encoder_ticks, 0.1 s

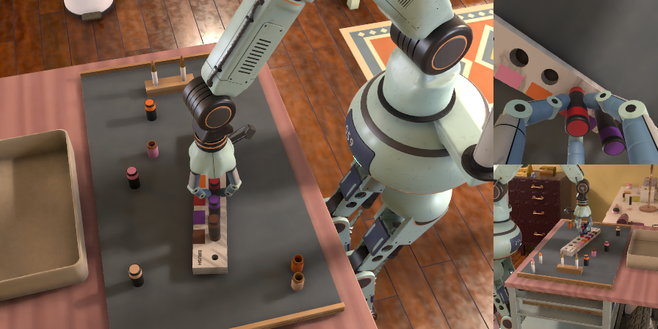R joints -11 31 110 -1 35 -70, 456 88 75, -1 0 -100, 14 99 0, 18, tips 0 -16 145, 16 10 146, -14 9 146. Torso joints 317. Base. Camera 596 783 1073, -18 -58 -79, -96 27 2
1926,2400,3303,2034,2444,1251,18,0,-16,145,16,10,146,-14,9,146,317,0,0,2048

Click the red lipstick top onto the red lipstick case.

1926,2402,3303,2034,2441,1255,24,0,-20,145,19,12,146,-17,11,146,317,0,0,2048
